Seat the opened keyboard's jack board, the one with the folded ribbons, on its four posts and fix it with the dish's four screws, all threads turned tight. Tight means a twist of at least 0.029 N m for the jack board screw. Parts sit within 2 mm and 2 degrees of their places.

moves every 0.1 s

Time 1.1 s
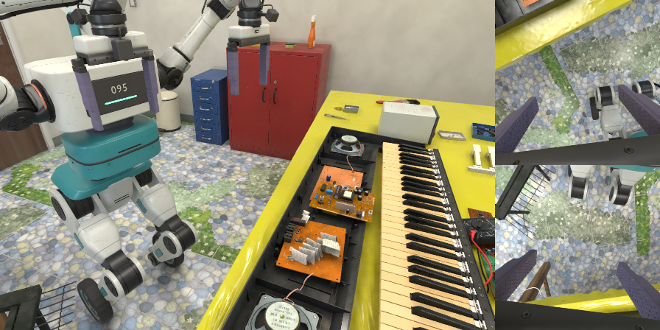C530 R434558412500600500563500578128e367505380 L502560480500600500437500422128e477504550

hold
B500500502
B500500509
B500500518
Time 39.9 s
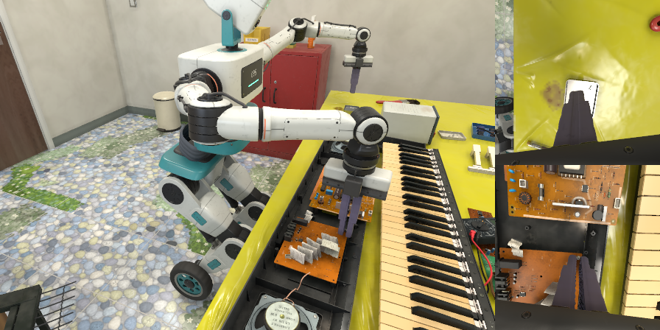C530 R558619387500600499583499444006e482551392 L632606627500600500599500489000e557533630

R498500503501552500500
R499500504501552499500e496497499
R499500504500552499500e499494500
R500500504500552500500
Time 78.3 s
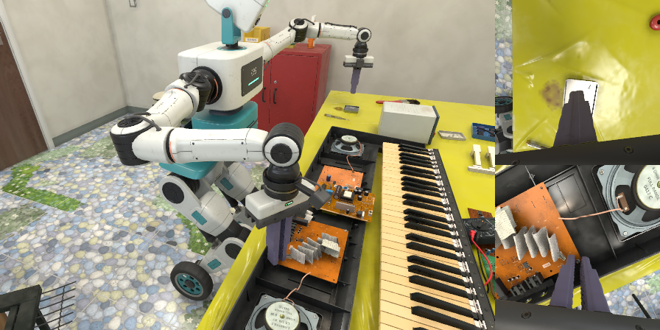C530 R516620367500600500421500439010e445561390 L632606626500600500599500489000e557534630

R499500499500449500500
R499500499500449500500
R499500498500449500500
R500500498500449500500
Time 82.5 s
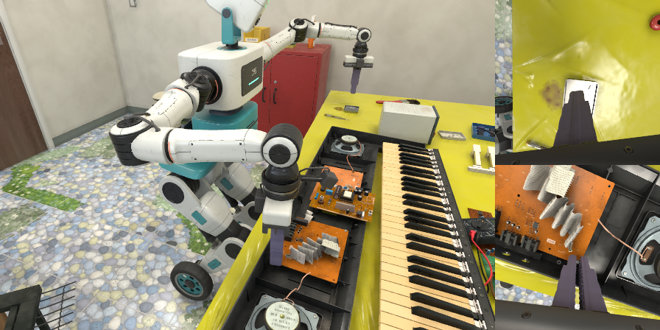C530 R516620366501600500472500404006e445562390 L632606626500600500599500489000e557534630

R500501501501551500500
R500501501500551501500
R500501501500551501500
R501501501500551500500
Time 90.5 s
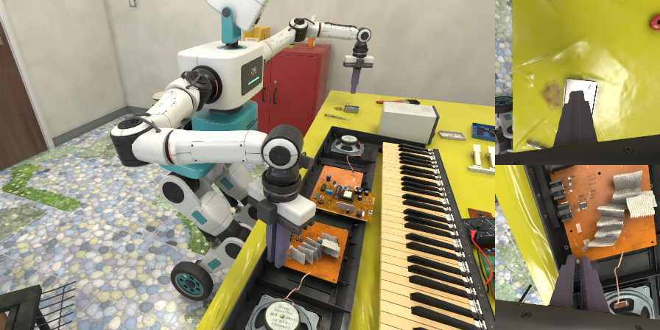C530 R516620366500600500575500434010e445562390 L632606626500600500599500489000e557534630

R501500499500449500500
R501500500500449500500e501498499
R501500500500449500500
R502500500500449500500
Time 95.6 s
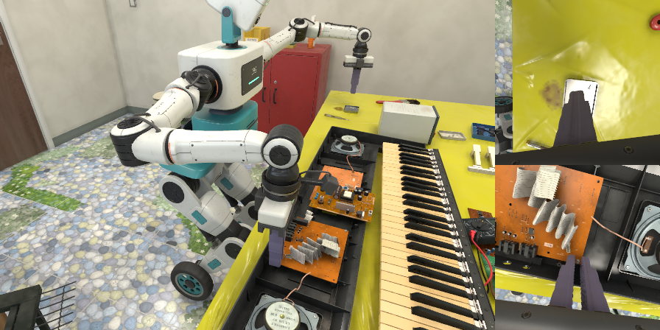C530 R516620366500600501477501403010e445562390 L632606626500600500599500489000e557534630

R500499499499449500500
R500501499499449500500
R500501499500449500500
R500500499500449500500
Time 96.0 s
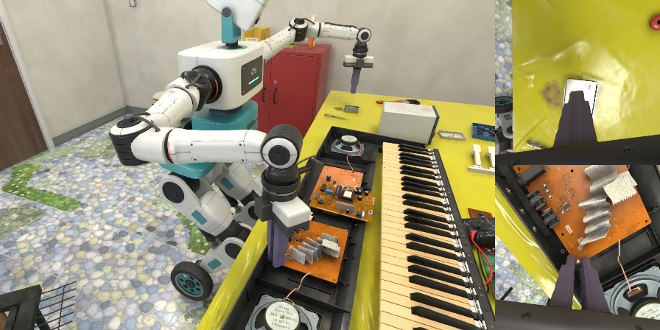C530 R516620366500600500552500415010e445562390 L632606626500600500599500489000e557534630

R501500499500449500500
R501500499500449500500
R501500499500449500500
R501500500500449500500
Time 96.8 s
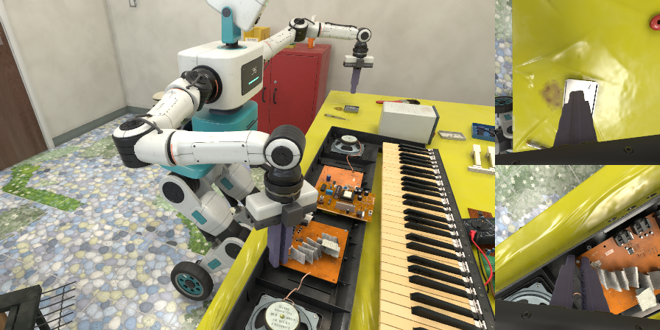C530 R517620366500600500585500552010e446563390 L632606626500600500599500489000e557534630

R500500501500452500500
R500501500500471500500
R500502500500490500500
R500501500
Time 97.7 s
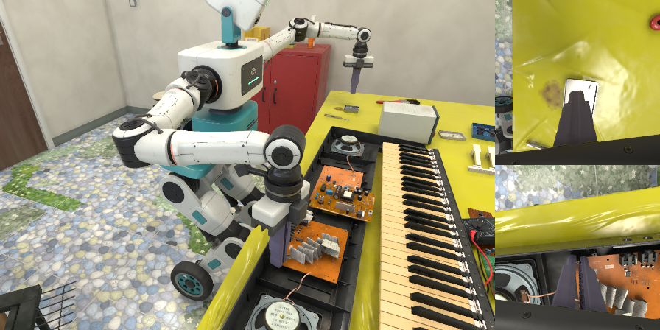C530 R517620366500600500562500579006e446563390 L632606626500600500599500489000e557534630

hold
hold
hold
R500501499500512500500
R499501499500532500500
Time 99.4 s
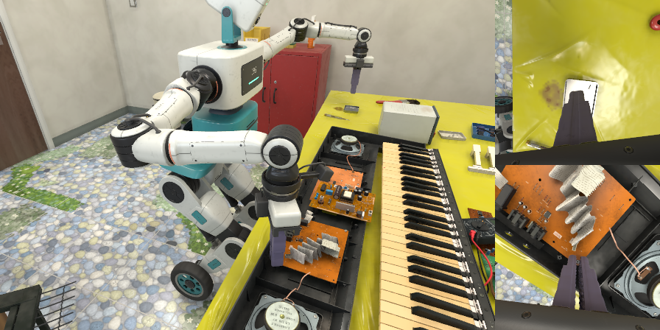C530 R516620366500600500501500400006e445563390 L632606626500600500599500489000e557534630

R500501501501552500500
R500501501501551500500
R500501501500551500500
R500501501500551500500
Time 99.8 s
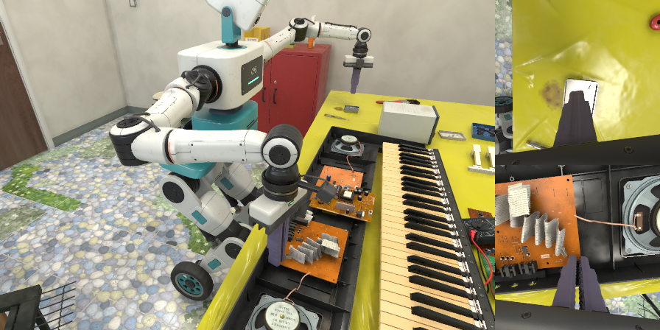C530 R516620367501600500437500422006e445562390 L632606626500600500599500489000e557533630

R500501501501551500500
R501501501501551500500
R500501501500540501500
R500501500500519501500
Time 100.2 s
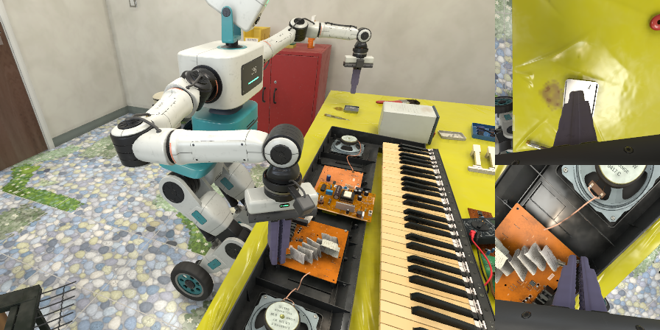C530 R516620367500600500401500485006e445562390 L632606626500600500599500489000e557533630

hold
hold
R500500500500500500510
R500499500500500500504
hold
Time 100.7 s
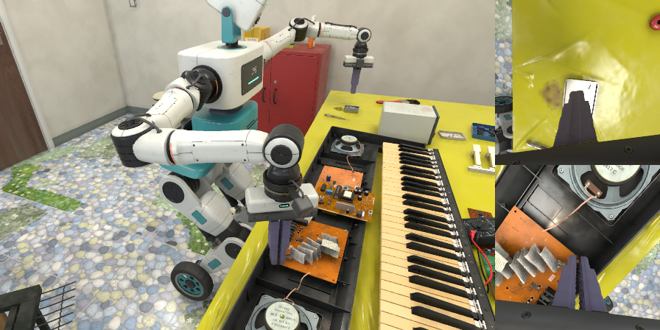C530 R516620367500600500401500487006e445562390 L632606626500600500599500489000e557533630

R499499500500496500500
R500499500500478500500
R500500500500459500500
R499500500500450500500
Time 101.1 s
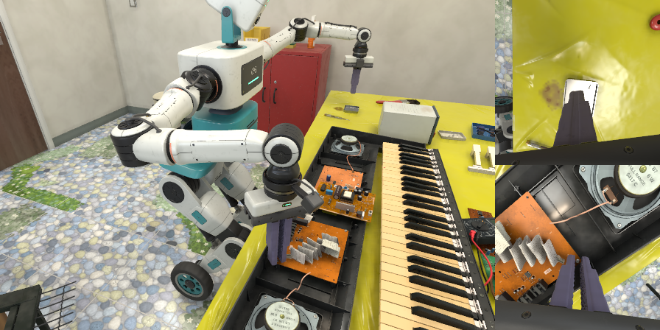C530 R516620367500600500407500464010e445562390 L632606626500600500599500489000e557533630

R499500499500449500500
R499500499500449500500
R499500499500449500500
R500500499500449500500
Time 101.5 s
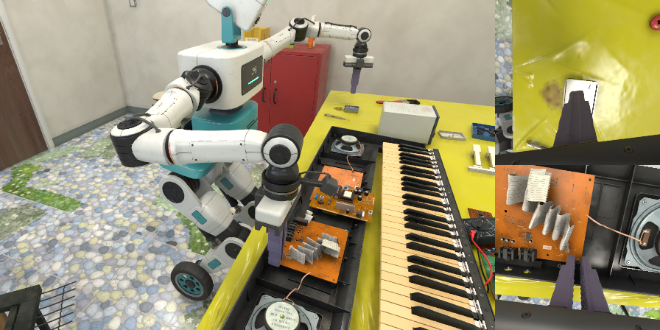C530 R516620366500600500459500409010e445562390 L632606626500600500599500489000e557533630

R500500499500449500500
R500500499500449500500
R500500498500449500500
R501500498500449500500
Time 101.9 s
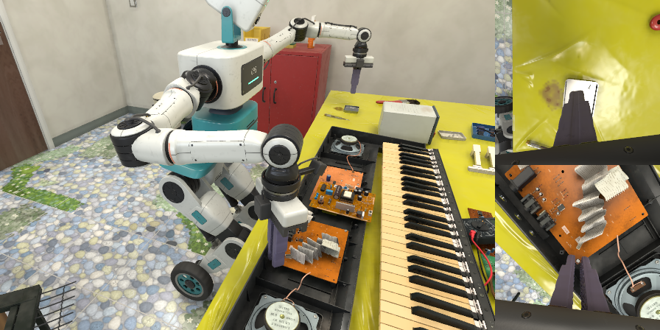C530 R516620366500600500544500410010e445562390 L632606626500600500599500489000e557533630

R501500499500449500500
R501500500500449500500
R501500500500449500500
R501500500500449500500
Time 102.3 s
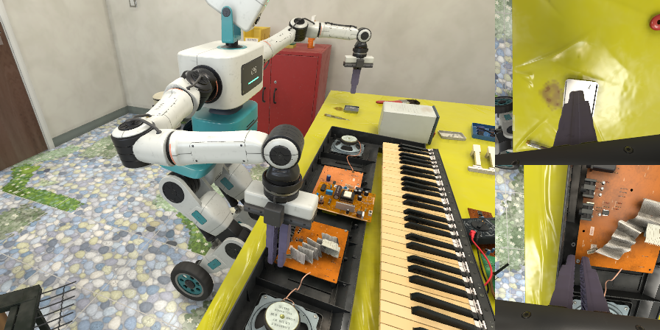C530 R516620366500600500591500458010e446563390 L632606626500600500599500489000e557533630

R501500500500449500500e501498499
R501500500500449500500
R501500500500449500500
R501501500500449500500
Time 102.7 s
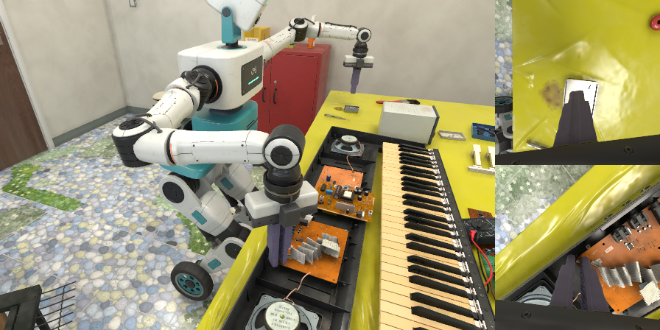C530 R517620366500600500590500543010e446562390 L632606626500600500599500489000e557533630

R501500500500453500500
R501501501500471500500
R500502500499490500500
R500502500
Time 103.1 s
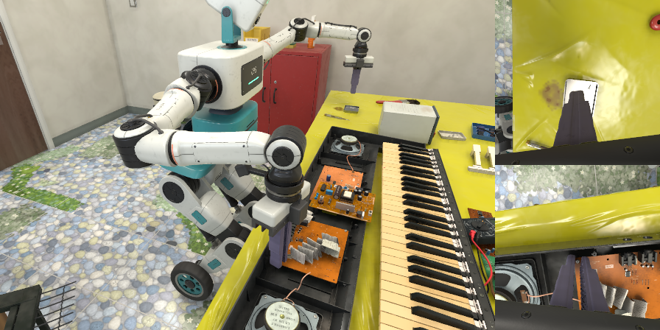C530 R517620366500600500562500579010e446563390 L632606626500600500599500489000e557533630

R500501500500500500500
hold
hold
R500501500500500500490
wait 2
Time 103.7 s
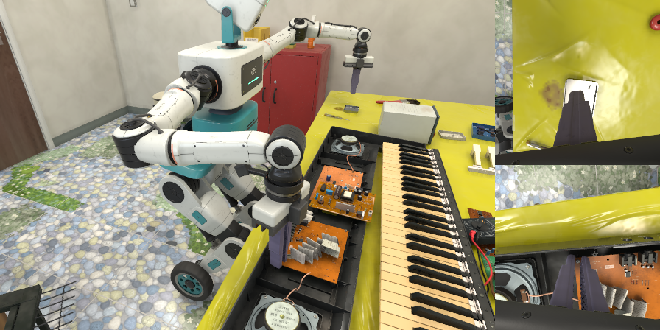C530 R517620366500600500561500579010e446563390 L632606626500600500599500489000e557533630

hold
hold
hold
R500501499500512500500
R499501499500533500500
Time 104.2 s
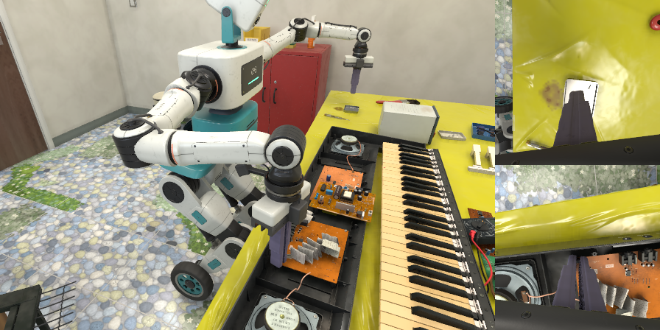C530 R517620366500600500567500574006e446563390 L632606626500600500599500489000e557533630

R499501499500547500500
R499501499500551500500
R498501499500551500500
R498501500500551500500
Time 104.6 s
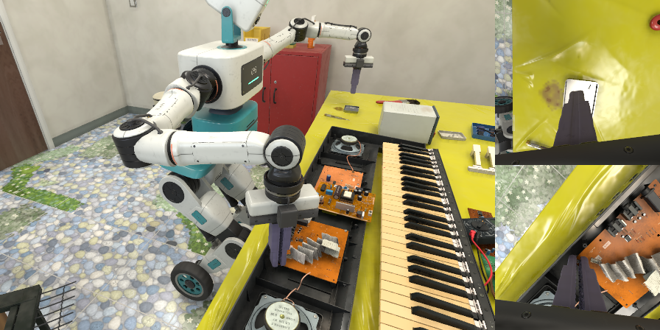C530 R516620366500600500600500510006e446563390 L632606626500600500599500489000e557533630

R498501500500551500500
R498501500501551500500
R499501500501551500500
R499501501500551500500
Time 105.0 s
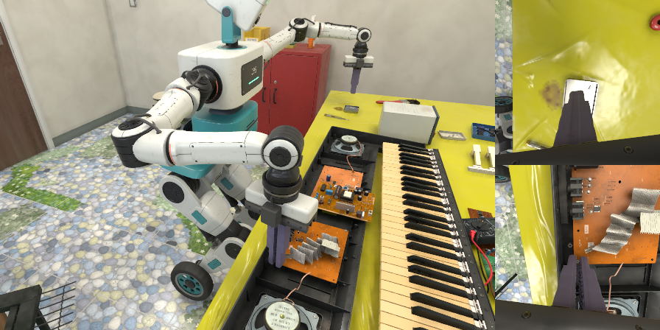C530 R516620366500600501577500437006e446563390 L632606626500600500599500489000e557533630

R499501501500551500500
R499501501500551500500
R499501501500551500500
R499501501500551500500
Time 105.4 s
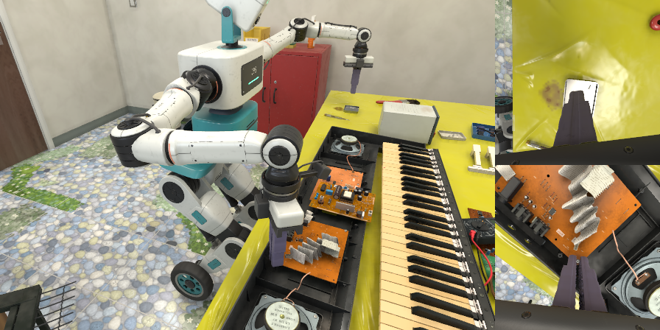C530 R516620366500600500511500401006e445562390 L632606626500600500599500489000e557533630

R500501501501551500500
R500501501501551500500
R500501501500552500500e500497499
R500501501500552500500
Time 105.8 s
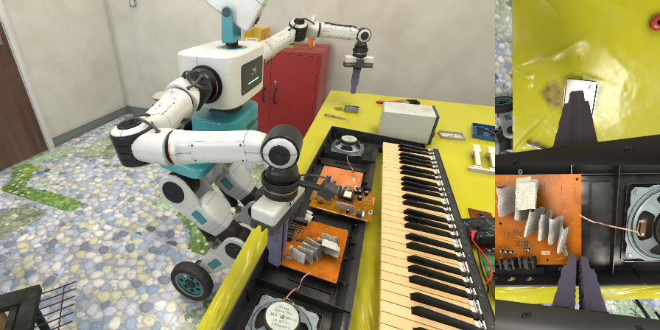C530 R516620367500600500437500422006e445562390 L632606626500600500599500489000e557533630

R501501501500551500500
R501501500501551501500
R500501500501539500500
R500501500500519500500
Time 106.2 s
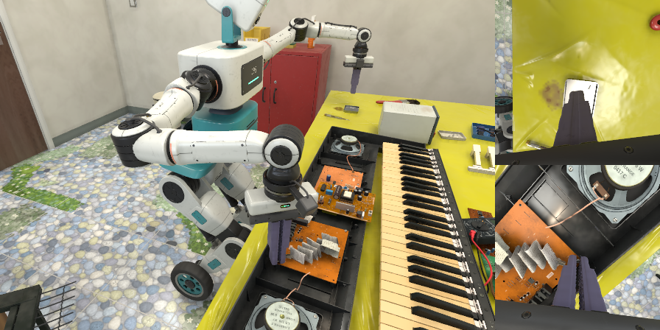C530 R516620367501600500402501482006e445562390 L632606626500600500599500489000e557533630

hold
hold
R500500500500500500510
R499499500500500500504
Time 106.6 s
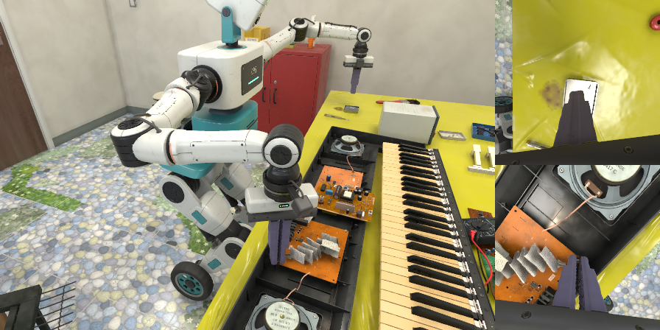C530 R516620367500600500401500487006e445562390 L632606626500600500599500489000e557533630

hold
R499499500500496500500
R500500500500478500500
R500500499500459500500
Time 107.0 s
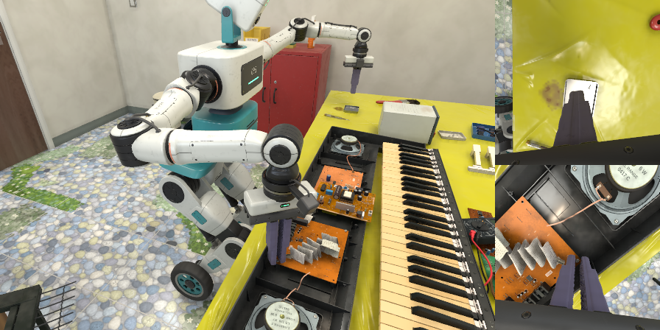C530 R516620367500600500404500472009e445562390 L632606626500600500599500489000e557533630

R499500499500450500500
R499500500500449500500
R500500499500449500500
R500500499500449500500
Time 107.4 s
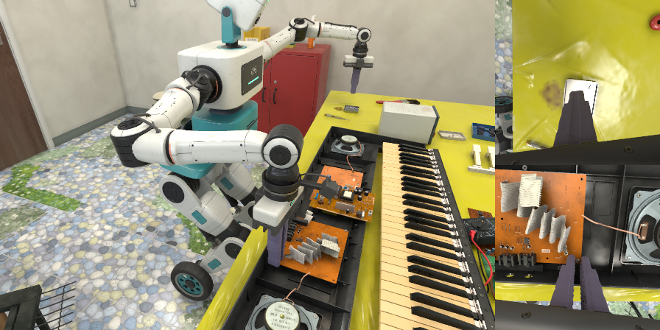C530 R516620367500600500450500413009e445562390 L632606626500600500599500489000e557533630

R500500499500449499500
R500500499500449499500
R500499499500449500500
R500500499499449500500
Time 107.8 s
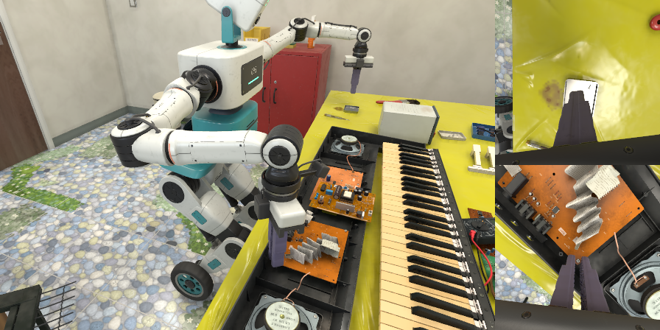C530 R516620366500600500535500406009e445562390 L632606626500600500599500489000e557533630

R501500499500449500500
R501500499500449500500
R501500499500449500500
R501500499500449500500
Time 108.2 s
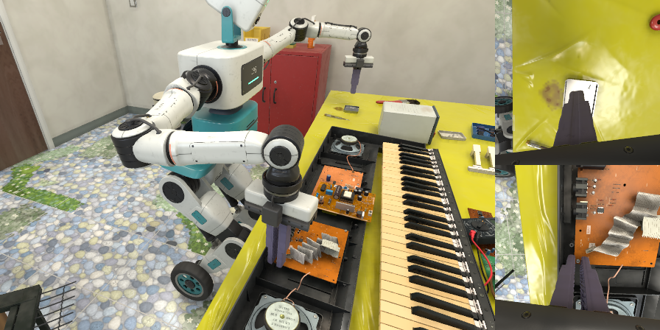C530 R516620366500600500586500450009e446563390 L632606626500600500599500489000e557533630

R501500499500449500500e501498499
R501500499500449500500
R501500500500449500500
R501501501500449500500
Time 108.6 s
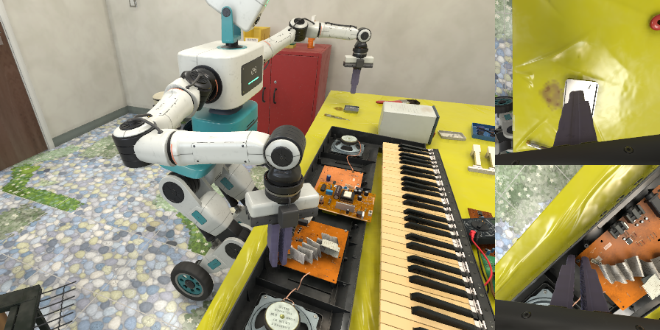C530 R516620366500600501594500534009e446562390 L632606626500600500599500489000e557533630

R501500501500449500500
R501500501500453499500
R501501500500471500500
R500502500499490500500
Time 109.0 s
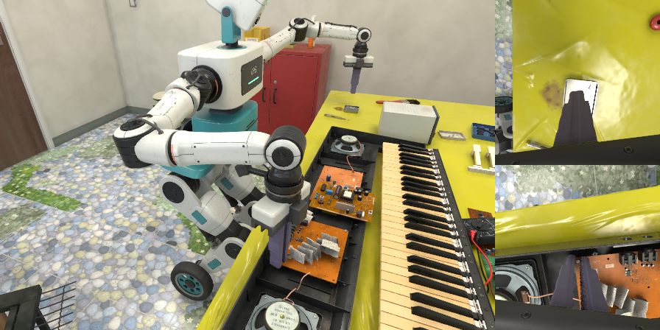C530 R517620366500600501562500579010e447563390 L632606626500600500599500489000e557533630

hold
R500501500500500500500
hold
hold
R500501500500501500491
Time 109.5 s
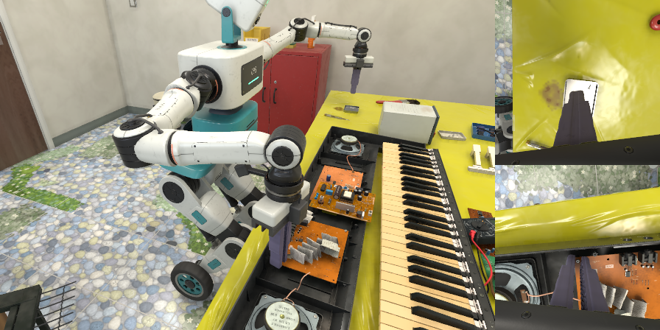C530 R517620366500600500561500579009e446563390 L632606626500600500599500489000e557533630

hold
R500501500500500500500
hold
hold
hold
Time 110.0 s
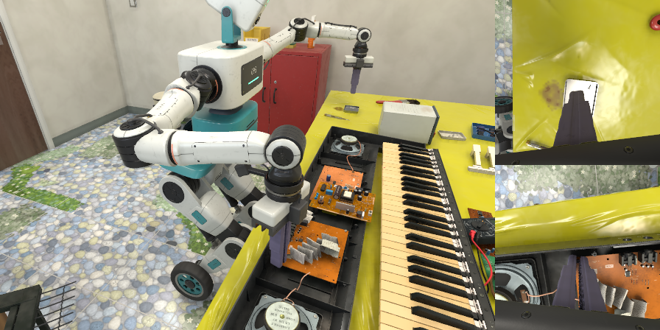C530 R517620366500600500562500579006e446563390 L632606626500600500599500489000e557533630

R499502499500510500500
R499501499500527500500
R499501499500539500500
R499501499500543500500
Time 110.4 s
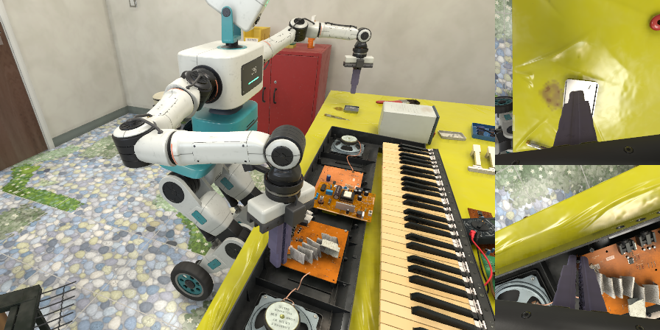C530 R517620366500600500585500553006e446563390 L632606626500600500599500489000e557533630

R499501499501543500500
R498501500501543500500
R498501500500543500500
R498501500500543500500
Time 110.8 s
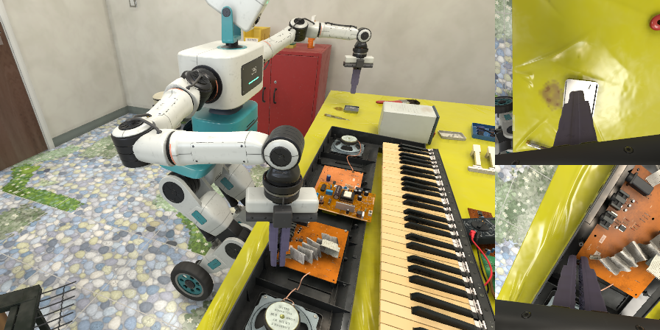C530 R516620365501600500600499490006e446562390 L632606626500600500599500489000e557533630

R499501500500533501500
R499501500500516501500
hold
hold
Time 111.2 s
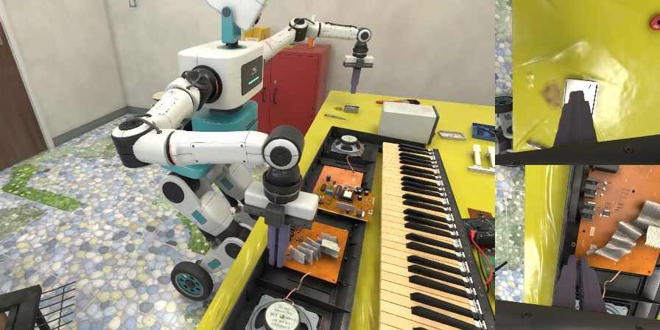C530 R516620365500600500592500461006e446563390 L632606626500600500599500489000e557533630

R499501500500517500500
R499501501501535500500
R499501501501541500500
R499501501500541500500
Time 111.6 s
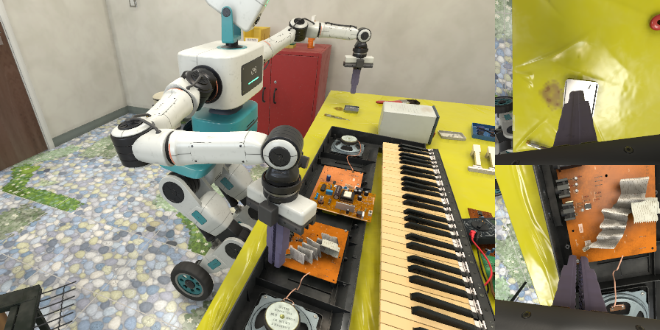C530 R516620366500600500568500427006e445562390 L632606626500600500599500489000e557533630

R499501501500542500500
R499501501500542500500
R500501501501541500500
R500501501501538500500
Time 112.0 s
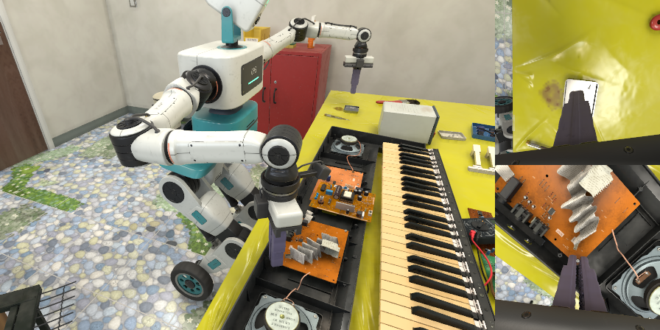C530 R515620366500600500511500401006e445562390 L632606626500600500599500489000e557533630

R500501501500524500500
hold
R501501500500501500500
hold
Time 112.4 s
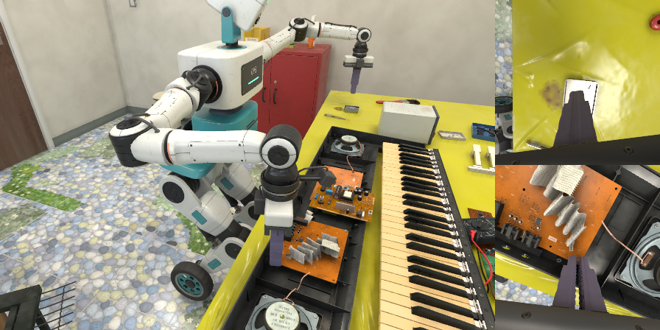C530 R515620366500600500489500401006e445562390 L632606626500600500599500489000e557533630

R501501500500503500500
R501501500500517500500
R501501501500533500500
R501501501500540500500e498496499
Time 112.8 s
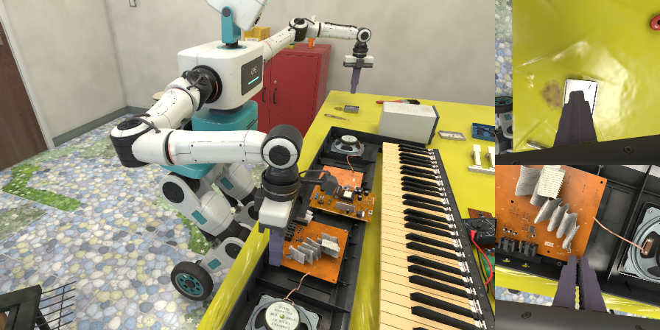C530 R516620367500600500464500407006e445563390 L632606626500600500599500489000e557533630

R501501501500541500500
R501501500500542500500
R501501500500542500500
R501501500500542500500
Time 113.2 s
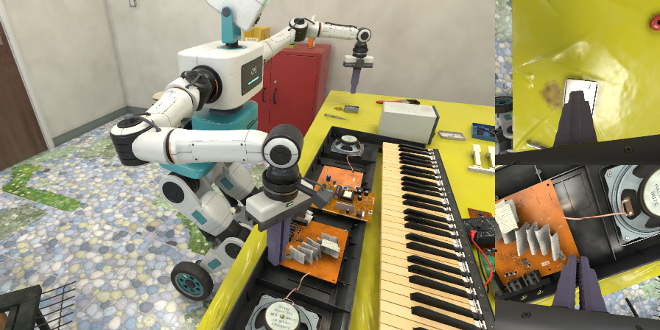C530 R516620367500600500420500440006e445562390 L632606626500600500599500489000e557533630

R501501500500539500500
R500501500500524500500
R500501500500508500500
hold
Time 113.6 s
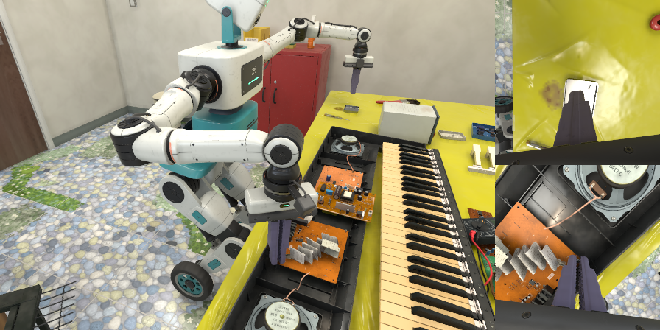C530 R516620367500600500402500481006e445562390 L632606626500600500599500489000e557533630

hold
R500500500500500500510
R500500500500500500505
hold
hold
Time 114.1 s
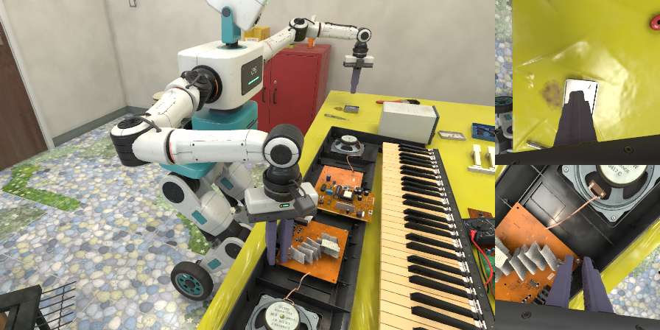C530 R516620367500600500402500482015e445562390 L632606626500600500599500489000e557533630

hold
hold
hold
hold
R500496500
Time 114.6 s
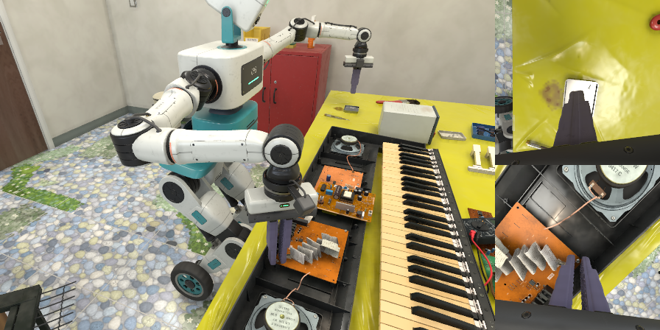C530 R516620367500600500402500481011e445562390 L632606626500600500599500489000e557533630

R500491500
R500482500
R500474500500498500500
R503472502500490500500
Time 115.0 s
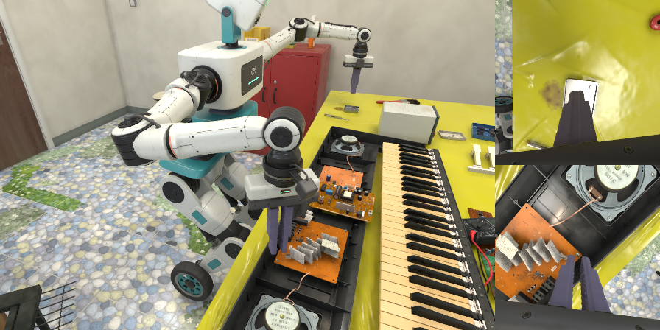C530 R516612367501600500402500480011e446561390 L632606626500600500599500489000e557533630

R507475504500481500500
R512485506500468500500
R516495507500457500500
R517500508500452501500
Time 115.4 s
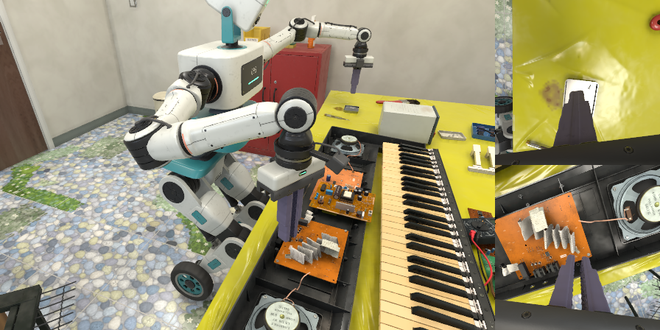C530 R521605369501600500421501438011e453563389 L632606626500600500599500489000e557533630

R517500509500451500500
R518500509500451500500
R518500509500452500500
R517500509500452500500
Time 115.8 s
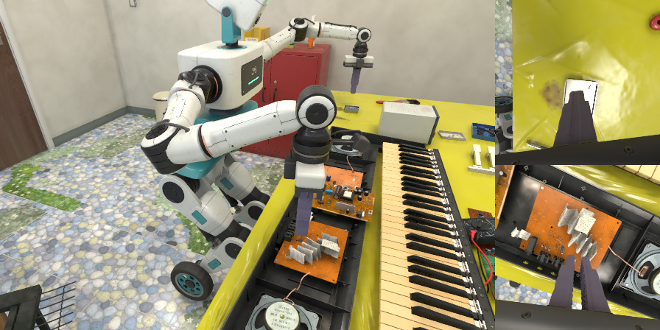C530 R530605374500600501493501400011e461565389 L632606626500600500599500489000e557533630

R517500509500451500500
R518500509500451499500e512495500
R518500509500451499500e511492500
R517500508500451499500
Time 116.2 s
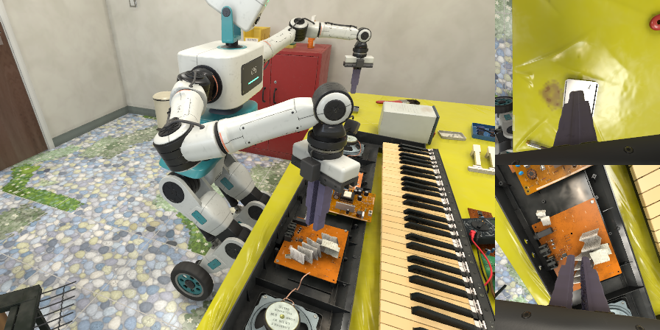C530 R538605378500600500564500423011e467563389 L632606626500600500599500489000e557533630

R517501509500451500500e515496501
R517500509499451500500e513493501
R517499509500452499500
R517500509500452500500
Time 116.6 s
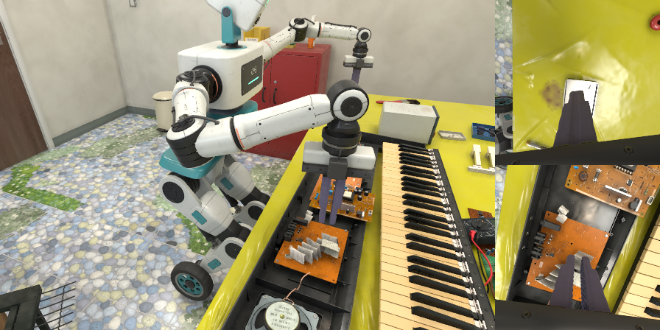C530 R545605382500600501599500486011e473562390 L632606626500600500599500489000e557533630

R518501509500451500500
R518500509500451500500
R517500509500451500500e514493503
R517500508500451499500e514492503
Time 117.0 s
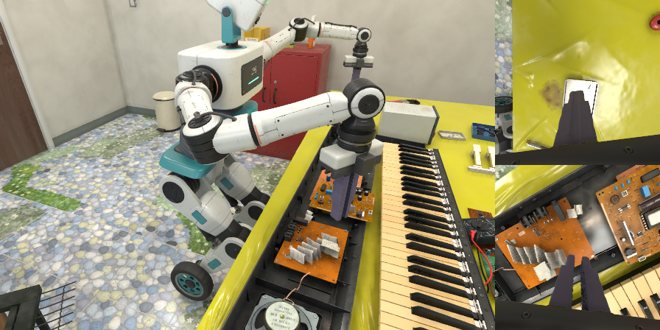C530 R552605386499600500587500550011e481560391 L632606626500600500599500489000e557533630

R517500508500453499500e513494503
R514505507500461500500e512499504
R511510506500470500500
R505519503500483499500
